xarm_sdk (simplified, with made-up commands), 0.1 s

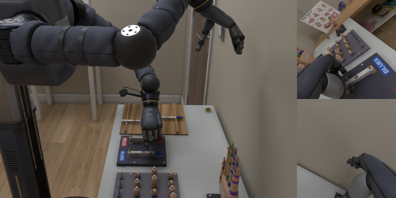R 608 -51 425, 0 0 -100, 100 0 0, 96, tips 15 -12 123, 21 106 124, 4 106 125, -13 107 122, -28 104 102. L 392 -40 56, 3 -8 -100, -7 99 -9, 9, tips 16 -30 124, 15 -64 125, 6 -44 74, -10 -41 66, -22 -40 59. Camera 449 -951 699, -5 89 -45, 100 6 0
right.set_servo_cartesian([607.9, -50.9, 425.0, -180.0, 0.0, 90.0])
right.set_gripper_position(850)
right.move_thumb(15.0, -12.0, 123.1)
right.move_index(21.1, 105.6, 124.2)
right.move_middle(4.0, 106.3, 125.3)
right.move_ring(-12.5, 106.7, 121.6)
right.move_little(-28.1, 104.3, 102.2)
left.set_servo_cartesian([391.6, -40.2, 55.6, -175.1, 1.2, -176.1])
left.set_gripper_position(80)
left.move_thumb(15.6, -29.9, 124.4)
left.move_index(15.3, -64.0, 125.4)
left.move_middle(6.4, -43.8, 74.1)
left.move_ring(-9.5, -40.7, 65.7)
left.move_little(-21.8, -39.8, 58.7)

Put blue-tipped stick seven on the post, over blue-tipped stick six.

right.set_servo_cartesian([607.9, -50.1, 425.1, -180.0, 0.0, 89.9])
left.set_servo_cartesian([403.4, -0.8, 65.7, -175.1, 0.7, -176.1])
left.set_gripper_position(77)
left.move_thumb(15.7, -29.7, 124.4)
left.move_index(15.2, -64.1, 125.4)
left.move_middle(6.3, -43.8, 73.7)
left.move_ring(-9.5, -40.8, 65.4)
left.move_little(-21.2, -39.3, 59.1)
